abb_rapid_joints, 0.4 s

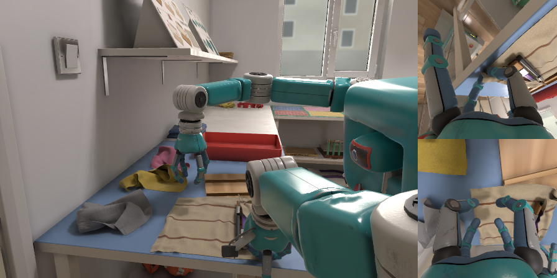R joints 96 32 -78 72 95 -87 -73, 549 -86 77, 1 0 -100, -67 74 0, 44, tips 0 -29 123, 29 0 123, 0 28 123, -28 0 123. L joints 73 66 -75 129 -93 56 73, 357 139 11, -2 -42 -91, 100 -6 0, 3, tips 0 9 121, 89 0 114, 0 -8 121, -91 0 113. Torso joints 297. Base. Camera 405 646 371, 12 -96 -24, -99 -13 0
T_ROB_R: MoveAbsJ [95.9,32.4,-77.9,71.8,95.1,-86.9,-73.3], vmax, fine, tool0;
T_ROB_R: g_MoveTo 43.7;
T_ROB_R: Set_thumb [0.0,-28.7,123.0];
T_ROB_R: Set_index [28.5,0.0,123.0];
T_ROB_R: Set_middle [0.0,28.5,122.9];
T_ROB_R: Set_ring [-28.4,0.0,123.0];
T_ROB_L: MoveAbsJ [72.7,65.8,-75.3,128.9,-93.1,56.2,73.2], vmax, fine, tool0;
T_ROB_L: g_MoveTo 3.2;
T_ROB_L: Set_thumb [0.0,9.0,121.0];
T_ROB_L: Set_index [89.1,0.0,114.4];
T_ROB_L: Set_middle [0.0,-7.6,120.6];
T_ROB_L: Set_ring [-90.8,0.0,113.3];
Set_torso [297.3];
Set_base [0.0,0.0,0.0];

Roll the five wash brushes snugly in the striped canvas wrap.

T_ROB_R: MoveAbsJ [95.9,32.3,-77.9,71.7,95.1,-87.0,-73.4], vmax, fine, tool0;
T_ROB_R: Set_thumb [0.0,-28.8,123.0];
T_ROB_R: Set_index [28.7,0.0,123.0];
T_ROB_R: Set_middle [0.0,28.6,122.9];
T_ROB_R: Set_ring [-28.5,0.0,123.0];
T_ROB_L: MoveAbsJ [72.9,65.2,-75.3,127.7,-92.5,56.7,72.7], vmax, fine, tool0;
T_ROB_L: g_MoveTo 36.8;
T_ROB_L: Set_thumb [0.0,26.0,123.8];
T_ROB_L: Set_index [96.1,0.0,108.4];
T_ROB_L: Set_middle [0.0,-26.8,124.4];
T_ROB_L: Set_ring [-96.4,0.0,107.9];
Set_base [0.1,0.0,0.0];
